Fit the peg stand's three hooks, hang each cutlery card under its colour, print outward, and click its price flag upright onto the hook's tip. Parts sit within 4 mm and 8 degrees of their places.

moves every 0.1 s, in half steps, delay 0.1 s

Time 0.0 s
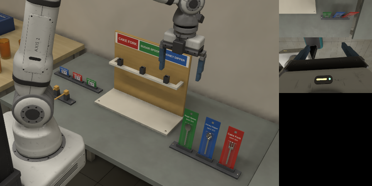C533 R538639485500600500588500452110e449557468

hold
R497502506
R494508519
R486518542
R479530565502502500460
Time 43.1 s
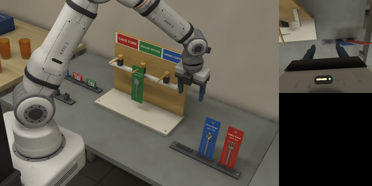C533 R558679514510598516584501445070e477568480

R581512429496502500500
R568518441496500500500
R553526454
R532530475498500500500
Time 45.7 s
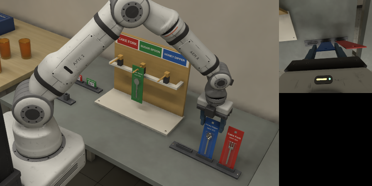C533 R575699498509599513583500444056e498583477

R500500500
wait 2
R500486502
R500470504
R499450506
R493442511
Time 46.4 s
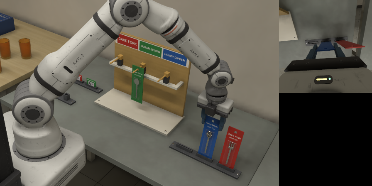C533 R575697498509599513583500444055e497582476

R474450523502500500500
R451470535
R427486550504500498500
R412494560504500498500
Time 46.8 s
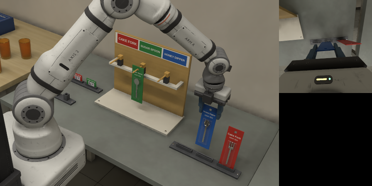C533 R571688503509599514583500444055e490576477

R400496565506500497500
R398496567506500497500
R398494567506500497500
R399494569506500497500
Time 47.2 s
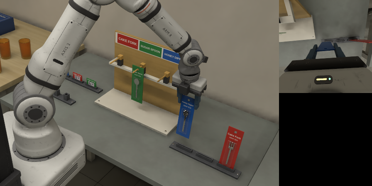C533 R552686515512598517583500444055e477569481

R400496567506500497500
R406496564504500498500
R424496558504500498500
R448496556
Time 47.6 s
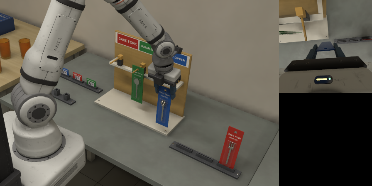C533 R532686528514597520583499444055e465564483

R477498545
R500498536
R508500519
hold
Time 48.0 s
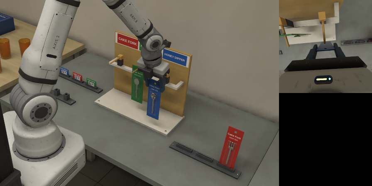C533 R525685538515597521583499444055e462563486

hold
hold
hold
hold
hold
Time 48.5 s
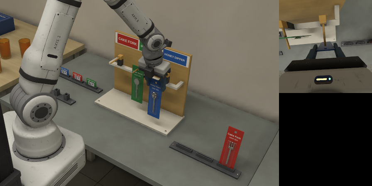C533 R526685539515597521583500444055e462563487

R505498508504500500500
R509498513506500497500
R514500517
R514500521
R519498528
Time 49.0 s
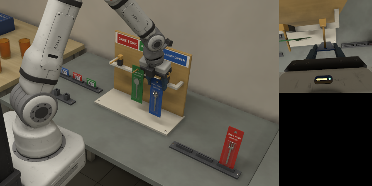C533 R527685541516596524583500444055e463564487

R521500532
R519502530
R514504523
R507502513
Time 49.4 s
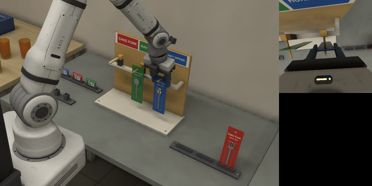C533 R531685546516596524583500444055e467566491

hold
hold
R500500498
hold
hold
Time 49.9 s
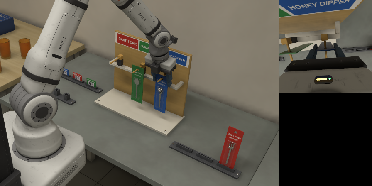C533 R532686548516596524583500444055e468567492

R500500500500500500515
hold
hold
hold
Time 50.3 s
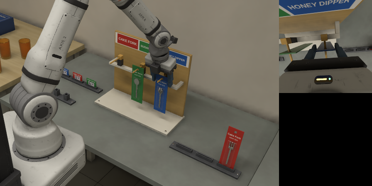C533 R532686548516596524583500444067e468567492

hold
hold
R497486494
R495470490
R490448483
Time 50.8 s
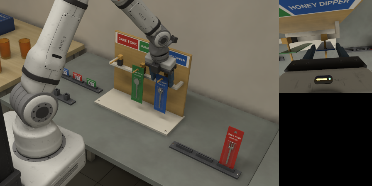C533 R532684548516596524583500444070e467567492

R489438475
R506446463
R529466453
R556490442498500502500
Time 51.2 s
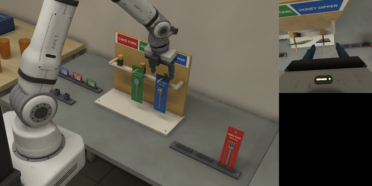C533 R532674542516596524583500444070e461563485

R573506432496500502500
R585514425494500503500
R588516420494500503500
R590514420494500503500
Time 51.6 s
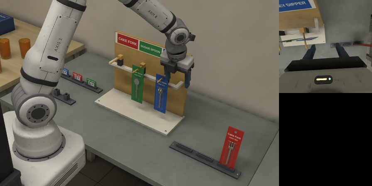C533 R547675528514597522583500444070e467564483

R592514418494500503500
R592514418494500503500
R592516420494500503500
R590514420494500503500
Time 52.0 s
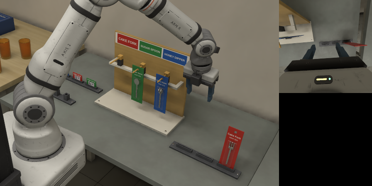C533 R565677512512598518583501444070e480570479

R590514420494500503500
R588514420494500503500
R585516425
R572520436496500500500
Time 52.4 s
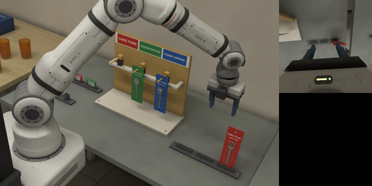C533 R583681496509598515583501445070e494579475

R555524450
R533530472
R515530486
R504520498
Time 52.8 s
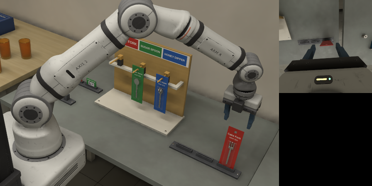C533 R593686487509599514583500445070e504587471

hold
hold
hold
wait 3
R500510500
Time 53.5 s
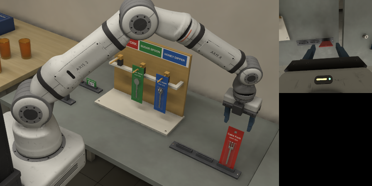C533 R594688487509599514583500445070e505589471

R500522498
R498542496
R497552494
R498548496
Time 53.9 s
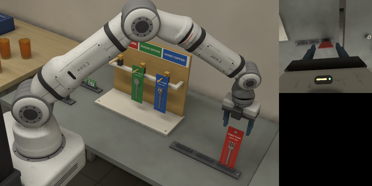C533 R593693487509599514583500445070e506590471

R500534496
R500516498
hold
hold
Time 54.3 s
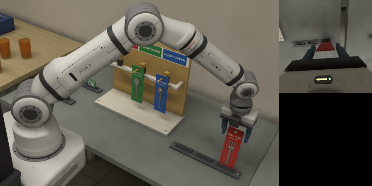C533 R593699486509599514583500445070e508593471

R500500500500500500482
hold
hold
hold
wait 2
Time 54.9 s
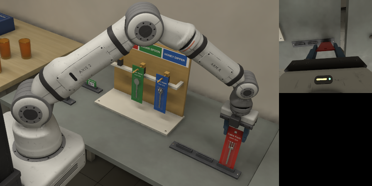C533 R593699486509599514583500445055e508593471

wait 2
R500486500
R500472502
R499452506
R495442511
R478450520
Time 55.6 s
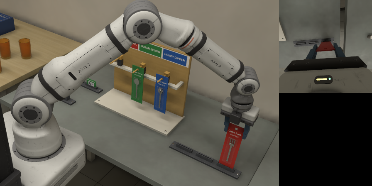C533 R593695487509599514583500445055e507591471

R457468533
R433486547
R417494555502500500500
R406498562
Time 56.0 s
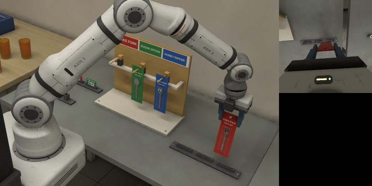C533 R586687493509599514583500445055e499583473

R404498564502500500500
R402498567502500500500
R402498565504500500500
R402498565
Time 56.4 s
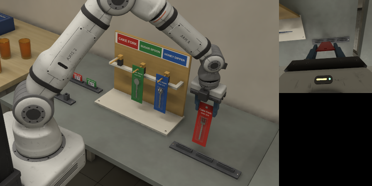C533 R567687505510598515583500444055e487574478

R402498565502500500500
R402498567502500500500
R402498567504500500500
R402496567
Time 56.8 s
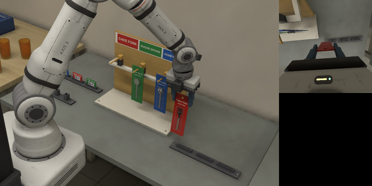C533 R547687518511598516583500444055e475568482

R402498565502498500500
R402498565502498500500
R402498565504500500500
R402496567
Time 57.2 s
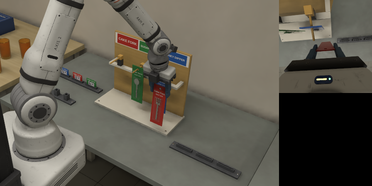C533 R527686532512598518583500445055e464563485

R402498567502500500500
R402498567502500500500
R402498567504500500500
R402496565504498500500
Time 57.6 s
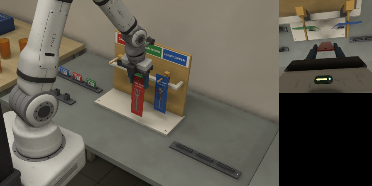C533 R507686545513597519583500444055e454561488

R402498565
R406498564502500500500
R412498562502500500500
R430496560502500500500
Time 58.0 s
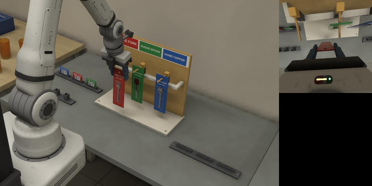C533 R488686557514597521583500445055e446560491

R453498553
R483500544
R502500534
R506498519
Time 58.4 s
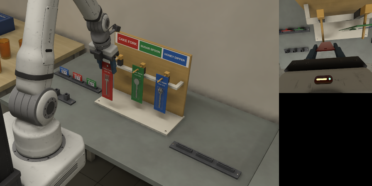C533 R477685568514597521583500445055e444561495

hold
hold
R502500500
hold
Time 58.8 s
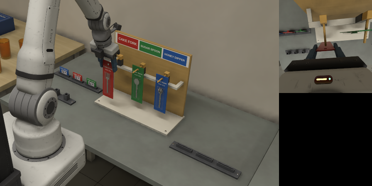C533 R478685570514597522583500445055e444562497

hold
hold
R505498506504500498500
R511498511506500495500
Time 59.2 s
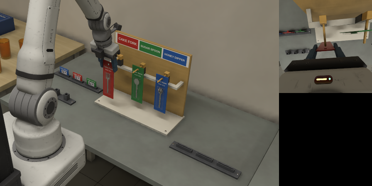C533 R478685571514597522583500445055e444562497

R514498517504500496500
R514500519502500498500
R519500526
R521500532
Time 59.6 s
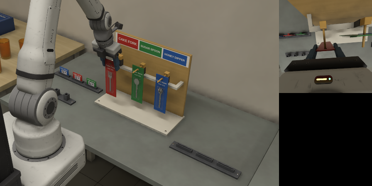C533 R480685574516596524583500445055e445563499

R521502532
R515504525
R507502511
hold
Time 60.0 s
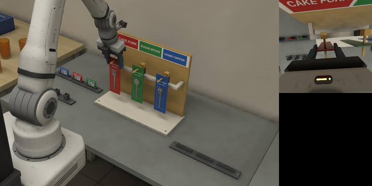C533 R484686579516596524583500445055e448565503

hold
R500500500500500500515
hold
hold
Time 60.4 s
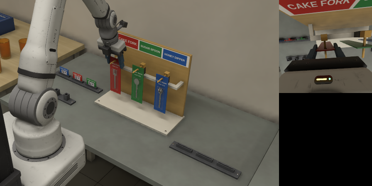C533 R485686580516596524583500445055e448565503

hold
hold
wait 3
R497486494
R495472490
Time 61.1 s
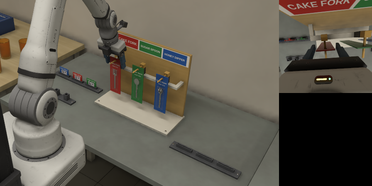C533 R485686580516596524583500445070e448565504

R488450483
R480438478500500500503
R462442480
R442462488
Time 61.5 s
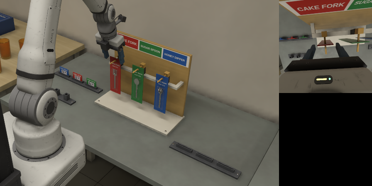C533 R482677577516596524583500445070e444562496

R428490502498500500500
R425516514
R439542533
R457562549
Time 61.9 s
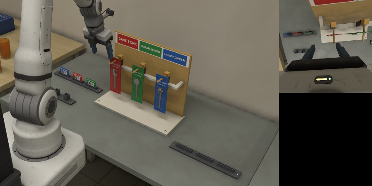C533 R469674577517596524583499445073e439560492

R470578563498500502500
R475586571
R476590575
R474592575500500502500
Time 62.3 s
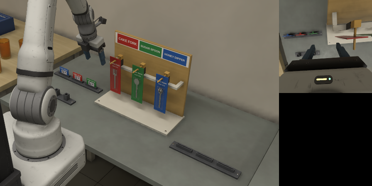C533 R462688588516596523583499445073e440566509

R474590575
R476590573500500502500
R478586563
R483580548
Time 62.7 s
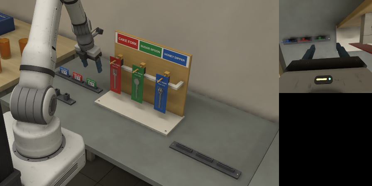C533 R457707603515596522583500444073e440580529

R491560529
R497540512
R500518502
hold
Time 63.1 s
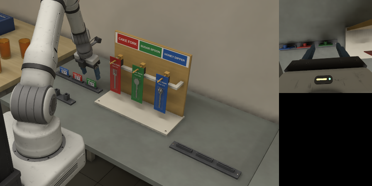C533 R454720610515596522583500444073e440590539

hold
hold
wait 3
R500508500
R500518500
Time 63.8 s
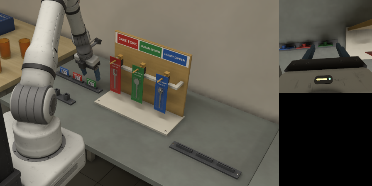C533 R454721610515596522583500445073e440590540

R500536500498500500500
R500544500
R500540502
R500528500
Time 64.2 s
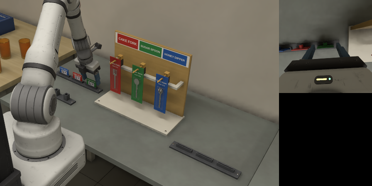C533 R454728610515597521583500445073e440594543

hold
R500504498
hold
R500500500500500500460
R500500500500500500460
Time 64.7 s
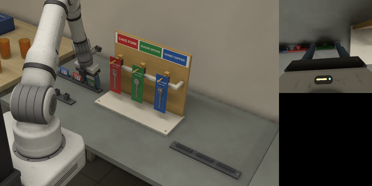C533 R454730610515597521583500445073e440596545

R500500500500500500460
R500498500500500500460
R500498500500500500460
R500500500500500500490
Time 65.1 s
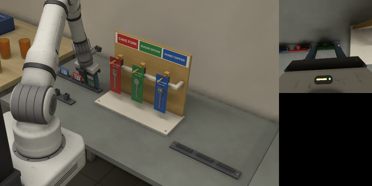C533 R454730610515597521583500445057e440596545

R500500500500500500490
R500500500500500500490
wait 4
R500488500
R498474498
R500452496
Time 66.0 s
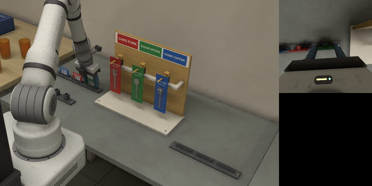C533 R454729610514597521583500445057e440596544

R499440490
R501442476
R501454454
R502466427
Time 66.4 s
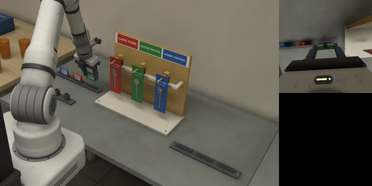C533 R454718607515597522583500445057e440589538

R502470409
R505470397
R511466394500500500500
R523462397
